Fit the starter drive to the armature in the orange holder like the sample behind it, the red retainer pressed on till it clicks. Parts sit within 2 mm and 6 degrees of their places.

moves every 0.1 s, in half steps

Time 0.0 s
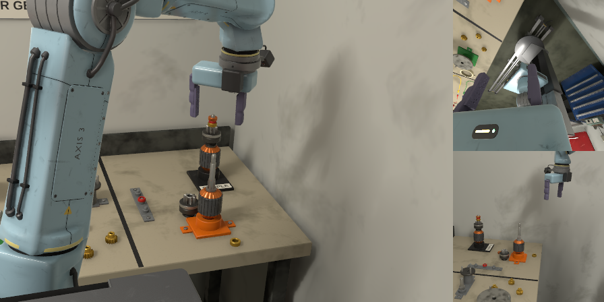C525 R512595485503600502594498466072e462537420

R500500500500500500488
R495506504500498500500
R487514512497492499500
R474528526493484499500
R459542538491476499500
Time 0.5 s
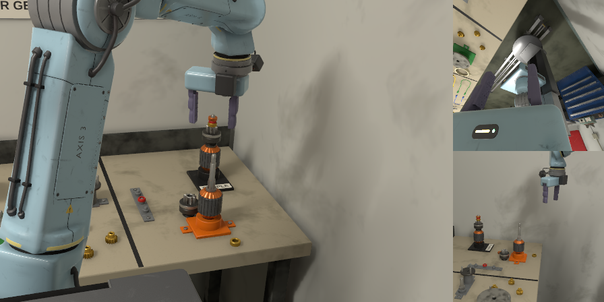C525 R508600489504600499597496475060e461538422

R451554548488470498500
R447560554486466497500
R450564557486466497500
R457564559488466498500
R464562560487464499500
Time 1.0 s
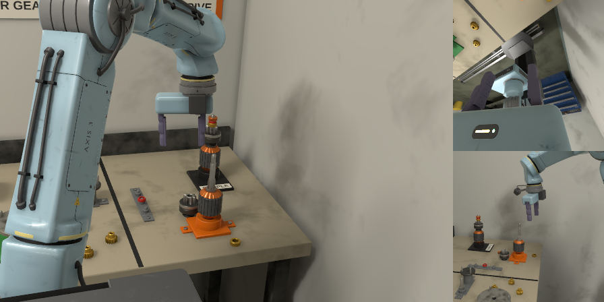C525 R495616504508599488600493507060e460543437

R472564563486464497500
R482564566486464497500
R488562565488464498500
R498564568488466498500
R505562571487466499500
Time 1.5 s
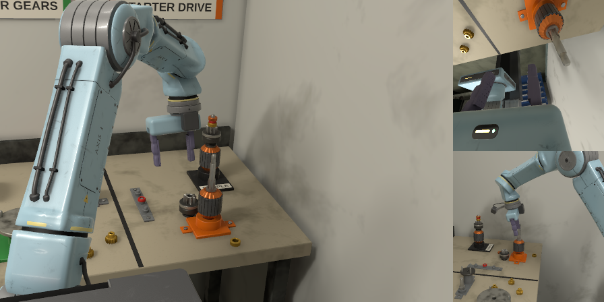C525 R492634523515597479591494540060e460555458

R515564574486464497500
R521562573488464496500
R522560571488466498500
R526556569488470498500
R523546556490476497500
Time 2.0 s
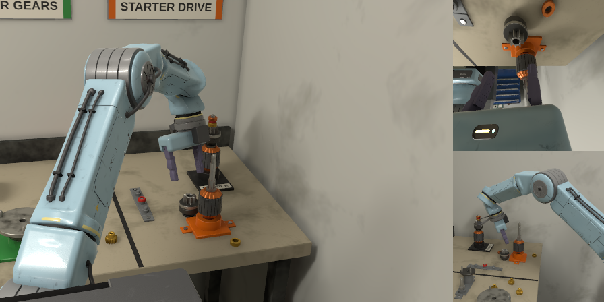C525 R498650542525593474575499567060e463578478

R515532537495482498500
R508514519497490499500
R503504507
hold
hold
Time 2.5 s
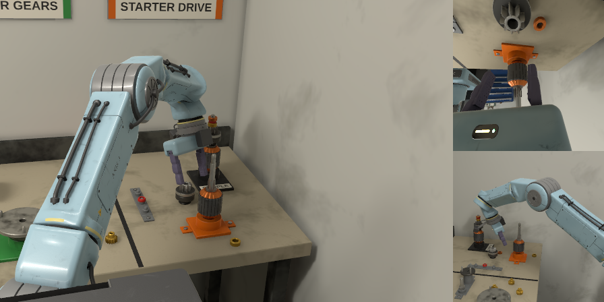C525 R499653546527593473570500571060e464586483

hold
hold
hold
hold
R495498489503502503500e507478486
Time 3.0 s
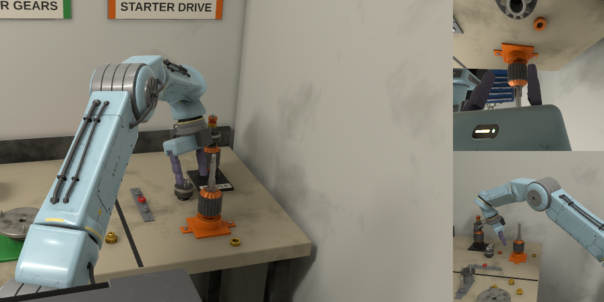C525 R499653545527593474570500571060e464585483

R490494476509504505500e508456471
R483486453515508509500
R475484433520510511500
R473480418523514514500
R474480416525516518500
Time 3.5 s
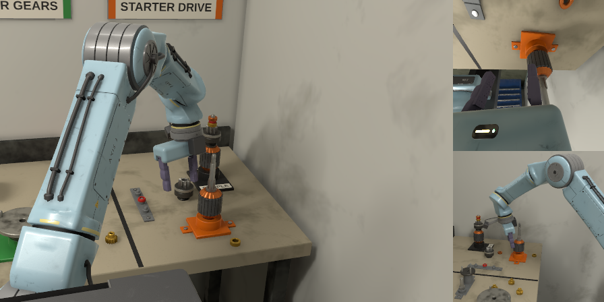C525 R493649529515598488577496564060e465565468

R482484414525516518500
R490490413527516519500
R501494413527516519500
R512498417526514517500
R521504418526514517500
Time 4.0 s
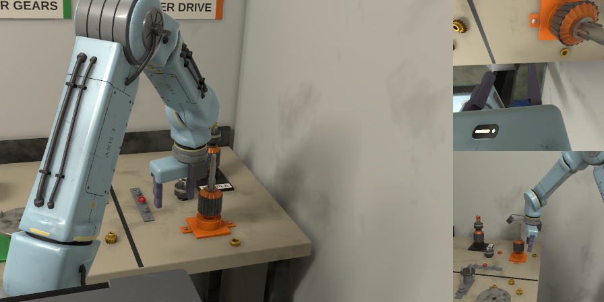C525 R493647506499599513586495551060e469547443

R530506421526516517500
R540510428525516518500
R546514432524514516500e537488448
R546516438523512514500e534494462
R546518442523512514500e539500469
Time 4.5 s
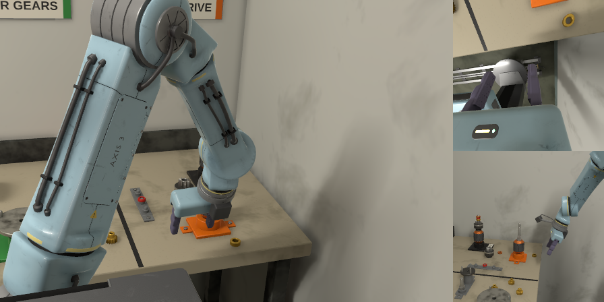C525 R504651487487592537593498538060e478542427

R543516452518512512500
R530512468512508508500
R515506483507502506500
hold
hold
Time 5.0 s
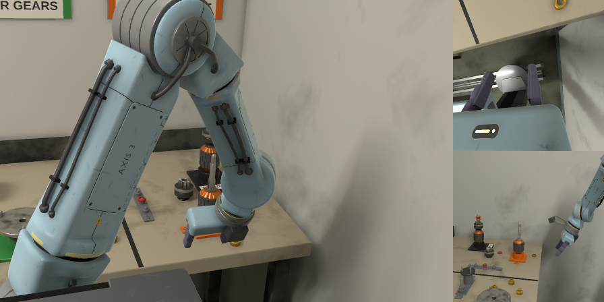C525 R510653481484588545594500533060e485543422

hold
hold
hold
R494500511500504500500
R486500523502510499500
R472498542502518499500
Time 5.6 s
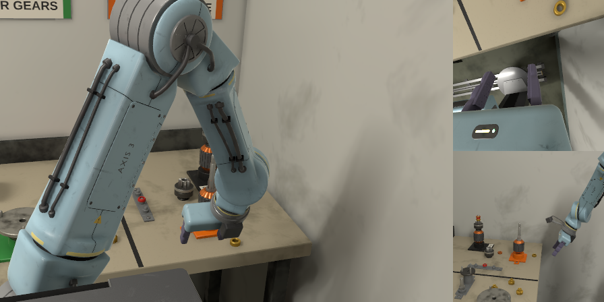C525 R508653485487588546596500528060e484543423

R459496558502524499500
R448498573502528499500
R444498579502532499500
R450496574502530499500
R456496568502526499500e465506536
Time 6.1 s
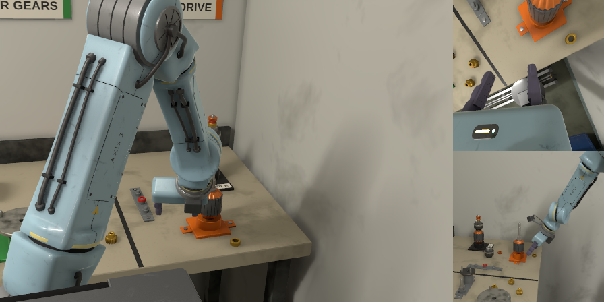C525 R494652504499587549600500502060e475543432

R462496561502524499500e461508537
R470498558502524499500e452508541
R475498556502522499500e446510543
R481498555502520499500e442514543
R484498561502524499500e435520548
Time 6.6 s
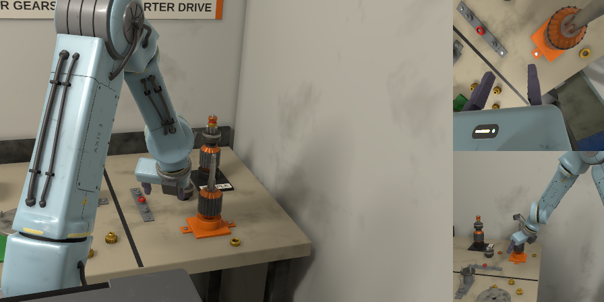C525 R487652520510587549598500481060e462546443

R489498567502528499500e429526553
R494498576502530499500e422536562
R506498584504532498500
R518498586504534498500
R529498581502532499500
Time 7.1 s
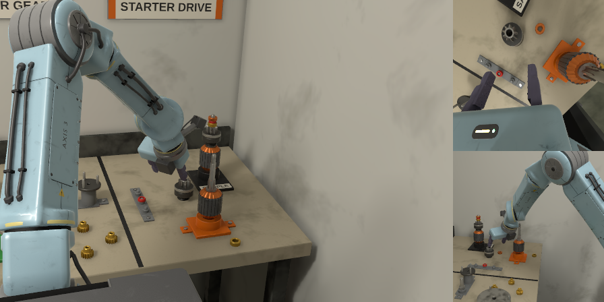C525 R488651541524586546588500453060e441558461

R529498566502526499500e445570561
R524500544502518499500e464554543
R514500524502510499500e482532525
Re493512509
hold
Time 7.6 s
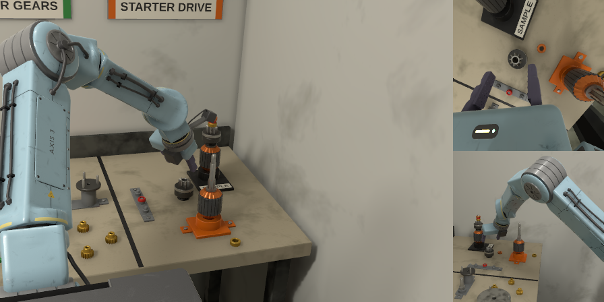C525 R493651550530585543582500443060e432570471

hold
hold
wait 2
R499512503
R498528505
R495548509
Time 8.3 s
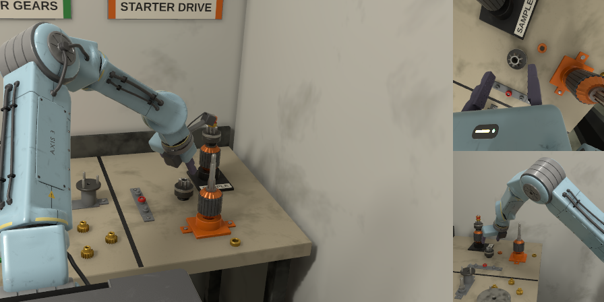C525 R492654550530585543582500443060e433571472

R496560510
R500560515
R508548519
R511538517
R510528513
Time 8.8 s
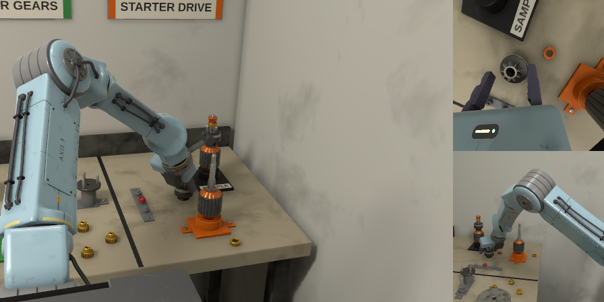C525 R493668554530585543582500443060e436579479

R505512507
hold
hold
R500500500
R500500500500500500460
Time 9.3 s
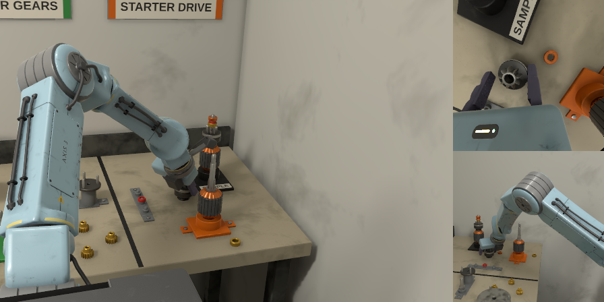C525 R494669555530585543582500443060e437581480

R500500500500500500460
R500500500500500500460
R500500500500500500460
R500500500500500500490
R500500500500500500490
R500498500500500500490
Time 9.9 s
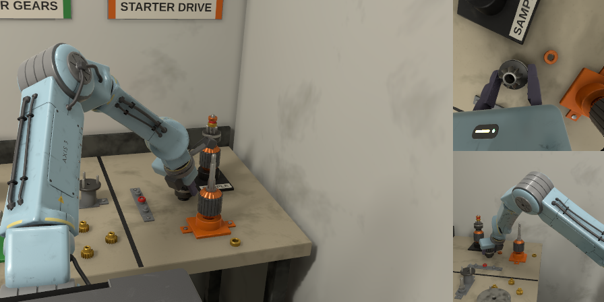C525 R494669555530585543582500443045e437581480

R498488496
R496472491500498500500
R492448475500494500500
R490430459500488500500
R489418442500482500500
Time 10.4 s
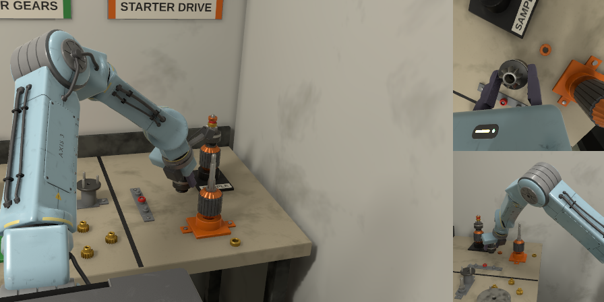C525 R492660550528585544585500447045e436572473

R490414433500478500500
R491414430501476502500
R492414432501476502500e533420407
R500412431500474500500e535428401
R509414432500474500500
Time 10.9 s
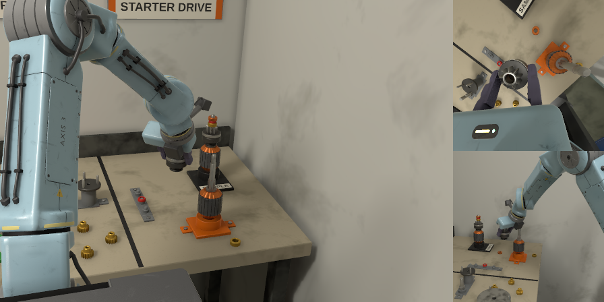C525 R490636532517585550595500468045e444549449

R528420437498470501500
R549430445498468501500
R568450461499470503500
R576468475501476502500
R563486490500484500500
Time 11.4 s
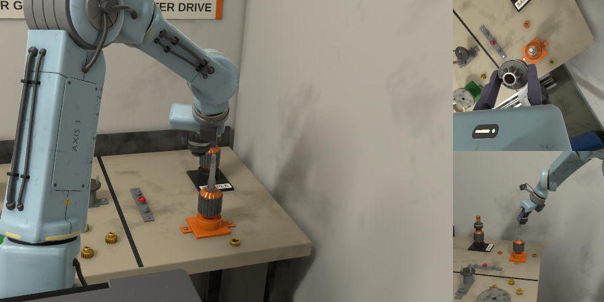C525 R504620519503585552600500494045e457542434

R540494497500490500500
R518498501
hold
hold
hold
hold
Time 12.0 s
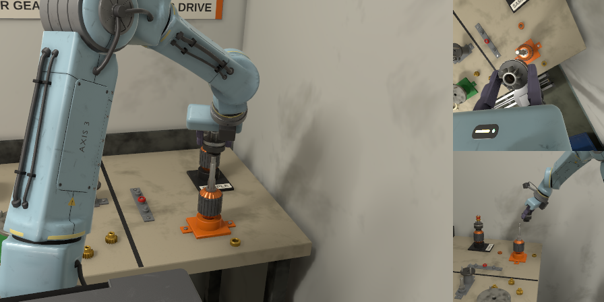C525 R510620519501585552600500498045e460543436

R500500506
R500502515
R501506530
R502508536502500499500
R502506532
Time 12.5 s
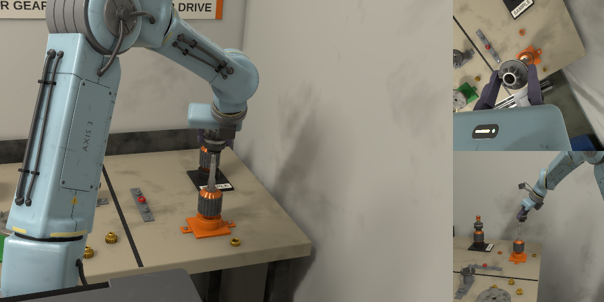C525 R510622525501585553600500498045e461545441

R500504522
R500510511
R499520503
R499532498500500500500
R499540498
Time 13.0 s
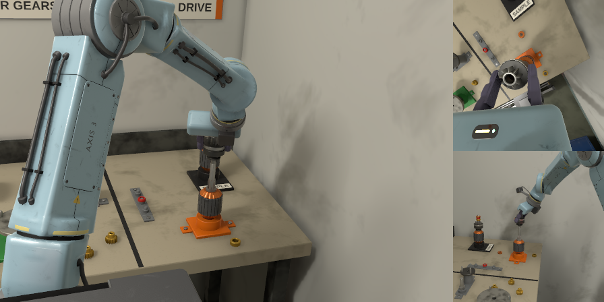C525 R510627527501585553600499498045e461547445

R502548499
R501550497
R499542498
R499534498
R500528500500500500500
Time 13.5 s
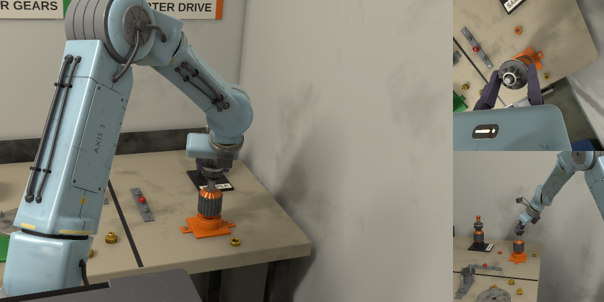C525 R510639527502585553600499498045e465550449

R500528500
R499522498
R499516498
R500508500
hold
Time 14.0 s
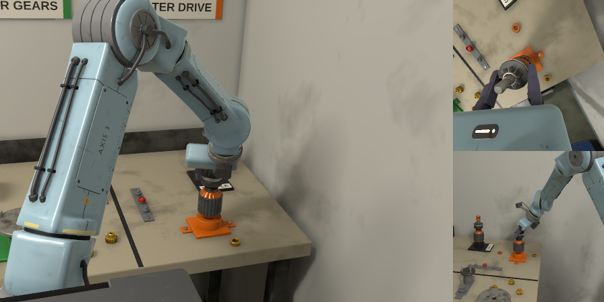C525 R510644527502585553600499498045e466552451

hold
hold
R500500500500500500510
hold
hold
hold
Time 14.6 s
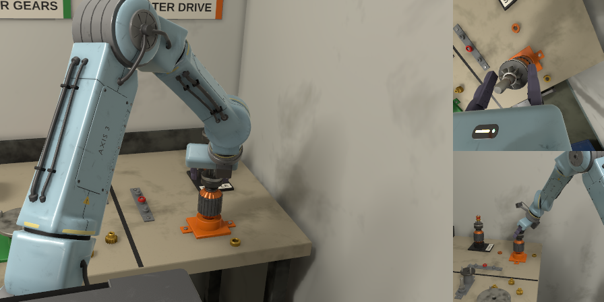C525 R510644527502585553600499498055e466552451

R500494496
R501484491
R504464477
R503442460
R511460448
